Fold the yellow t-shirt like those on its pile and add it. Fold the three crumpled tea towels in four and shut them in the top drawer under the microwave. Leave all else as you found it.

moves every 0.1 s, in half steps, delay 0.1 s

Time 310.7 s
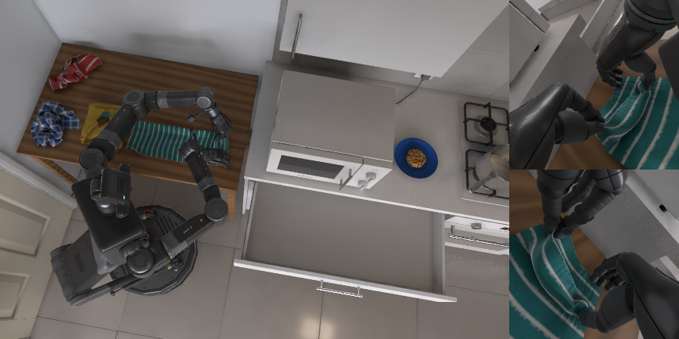C571 R470914402504600501599496513045t515517625i521577625m504578625r487578622l472580609e474861325 L473901429500600501427499569000t516457625i523446627m509448626r487453622l473451609e382864445

R501506498500500510500
R501506498501500508500t502501499
R501504498499500504500
R500504497499500502500
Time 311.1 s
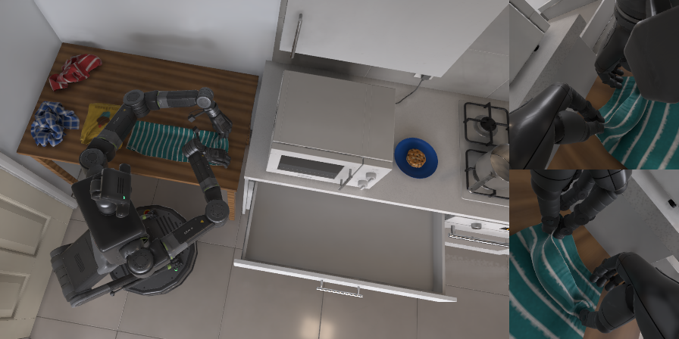C571 R470914402496600500599504513045t514518624i521577625m504578625r487578622l472580609e475862324 L473901429499600501427499569000t516457625i523446627m509448626r487453622l473451609e382864445

Rt501500500
Rt501499500i501501500
hold
Rt500502501i500498501m500498501r500497500l500497500
R497504498t499504501i500496501m500496501r500495500l500495500
R494504498i500495500m500495500r500495500l500495500
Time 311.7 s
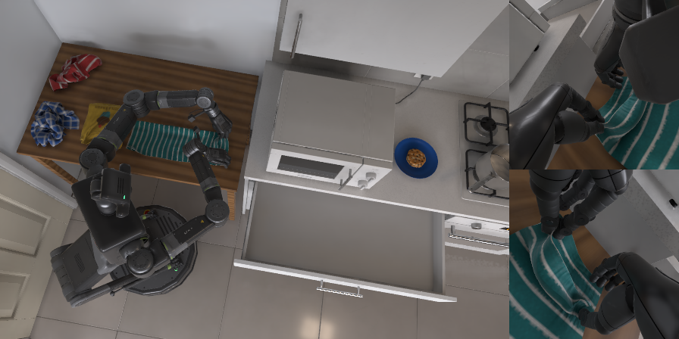C571 R470914402496600500599504513044t516518624i521577625m504577625r487577622l472580609e475862324 L473901429499600500427499569000t516457625i523446627m509448626r487453622l473451609e382864445

R492506497t499505500i500494500m500495500r500495500l500495500
R492506497t500505500i500493500m500495500r500495500l500495500
R492506497t500505500m500495500r500495500l500495500
R491506496t500505500i500493500m500495500r500495500l500495500
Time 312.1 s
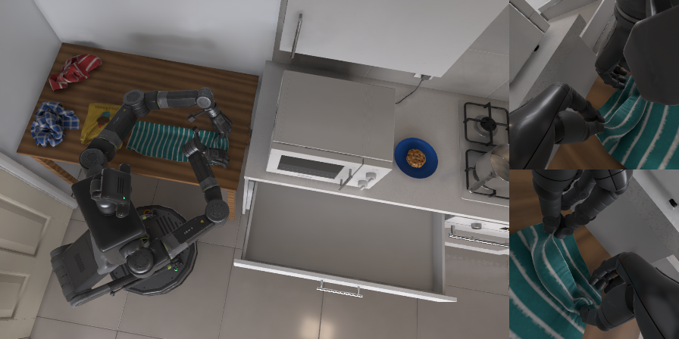C571 R470914402496600500599504513034t515522625i521572626m504571625r487571622l472573609e475862324 L473901429499600500427499569000t516457625i523446627m509448626r487453622l473451609e382864445

Rt500506500i500493500m500495500r500495500l500495500
R494506495t500505500i500493500m500495500r500495500l500495500
R494506495t500506500i500493500m500495500r500494500l500495500
R494506495t500506500i500493500m500495500r500494500l500495500
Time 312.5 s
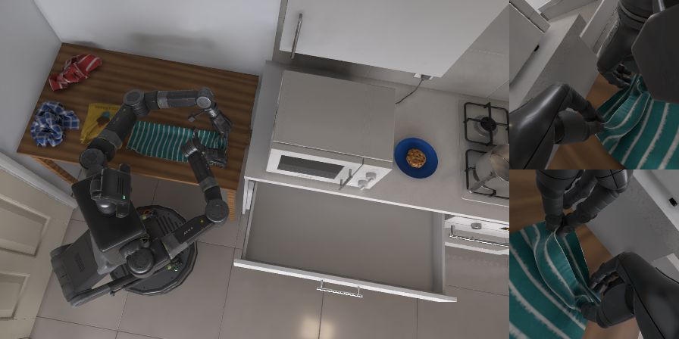C571 R468914402496600500599504513022t515527625i521564626m504565625r487564622l472567609e474862324 L473901429499600500427499569000t516457625i523446627m509448626r487453622l473451609e382864445

R494506495t500506500i500493500m500495500r500494500l500495500
R494506495t500507499i500492499m500495500r500494500l500495500
R495506496t500507499i500492499m500495500r500494500l500495500
R495506496t500507499i500493499m500495500r500494500l500495500
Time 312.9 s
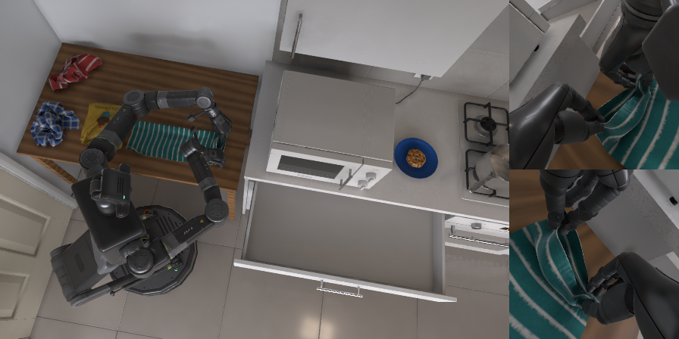C571 R467914402495600500599505513010t515532625i521556626m504558626r487557622l472560609e474862325 L473901429500600500427499569000t516457625i523446627m509448626r487453622l473451609e382864445

R495506496t500501500i500493499m500495500r500494500l500494500
R494506495i500496499m500495500r500494500l500494500
R491506496i500497499m500494500l500494500
R491506496m500494499
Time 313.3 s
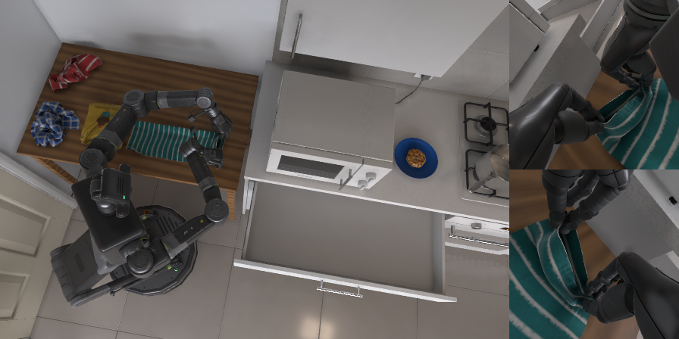C571 R467914402496600500599504513004t515533625i521552626m504553626r487549622l472553609e474862325 L473901429499600500427499569000t516457625i523446627m509448626r487453622l473451609e382864445

R491506496t501511497i499493497m500498498
R491506496t502526491i498486494m500495496
Rt504538482i497479490m501491494
Rt505539480i498478489m501490495
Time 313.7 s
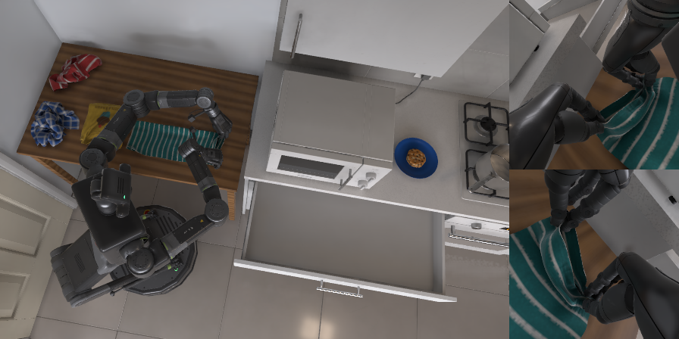C571 R466914401496600500599504513001t515534625i520549625m504550625r487547622l472550609e474862325 L473901429499600500427499569000t516457625i523446627m509448627r487453622l473451609e382864445

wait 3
Rt504537481
R497504498
R495498496500498500500
R495492496500494500500
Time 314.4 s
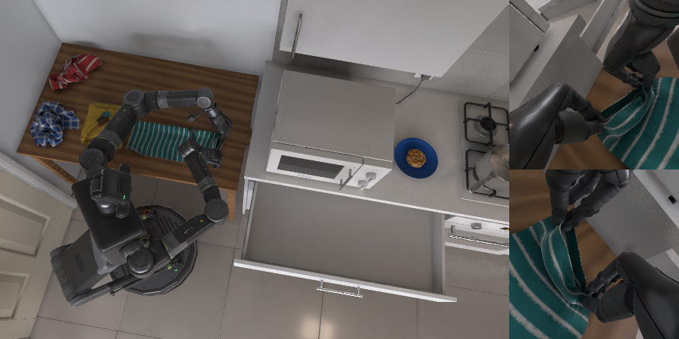C571 R465914401496600500599504513000t516537624i522551626m506550625r487547622l472549609e474862325 L473901429499600500427499569000t516457625i523446627m509448627r487453622l473451609e382864445

R496484495501492498500
R498476493501492498500t504536481
R499470492500492497500m499491495
R498470493500492497500
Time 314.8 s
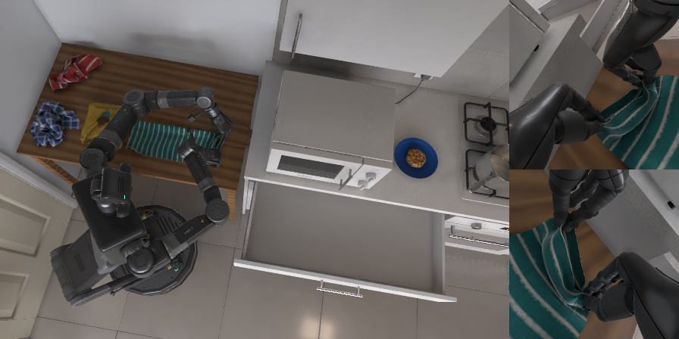C571 R465912401497600500598503517000t516538624i522551626m506548625r487547622l472549609e475861324 L473901429499600500427499569000t516457625i523446627m509448627r487453622l473451609e382864445

R498470493501492498500
R499472494501492498500i496475488e508478493
R499472494500490497500
R499474494500492497500
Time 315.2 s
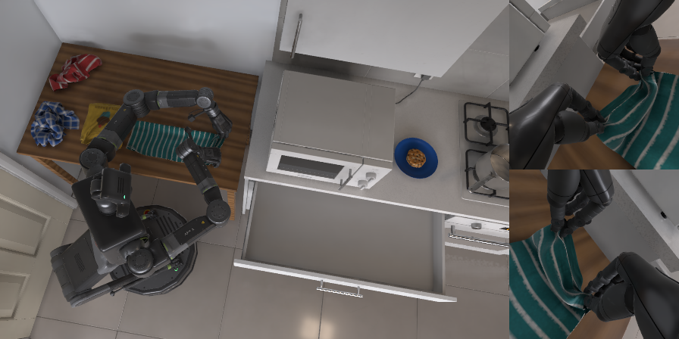C571 R465906400498600500597502523000t516539624i522552626m504547624r487547622l472549609e476857323 L473901429500600500427499569000t516457625i523446627m509448627r487453622l473451609e382864445

R499478494501494498500t504536481m501492496
R499482494501494498500
R498490496
Rt504537481
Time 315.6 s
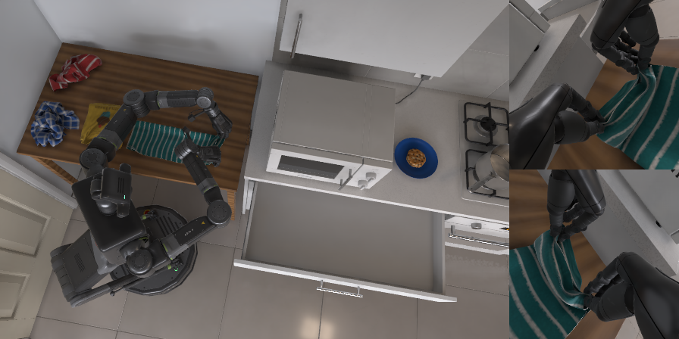C571 R465902399500600500596500528000t516539624i522551626m503545624r487547622l472549609e477854322 L473901429499600500427499569000t516457625i523446627m509448627r487453622l473451609e382864445

R498498499
hold
Rt504536480
R500494497 L500494497
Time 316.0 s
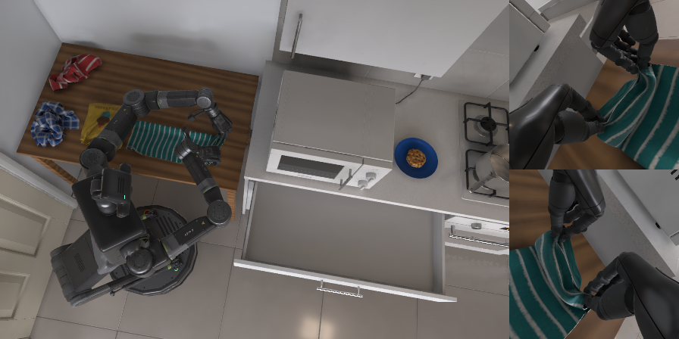C571 R465901400500600500596500529000t516540624i522552626m503546624r487547622l472549609e477854322 L473901429499600500427499569000t516457625i523446627m509448627r487453622l473451609e382864445

R501484496501500498500 L498484499500498497500
R501472496501498496500 L498472499499496494500
R502464497499498494500 L496464499499494494500e491484506
R502460497499498494500 L496460499499494494500e492480507
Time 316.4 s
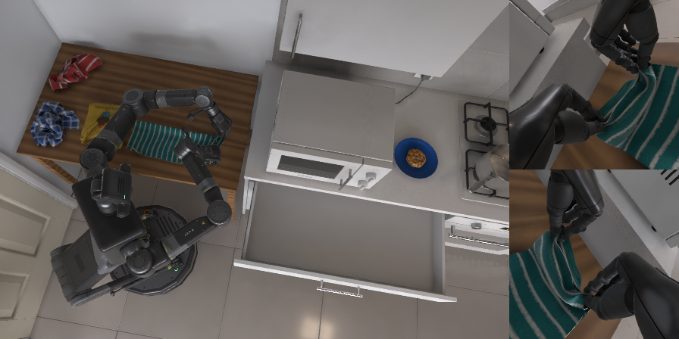C571 R465898399502600500596498530000t516540624i522552626m503546624r487547622l472549609e477853321 L473898429502600500426501567000t516457625i523446627m509448627r487453622l473451609e381864446

R504458495499496494500 L497456500499494494500
R504458495499496494500e500456497 L498458499499494494500
R505452496499496492500e497442498 L498452499499494492500
R504448495499496492500e494450501 L496448499499492492500
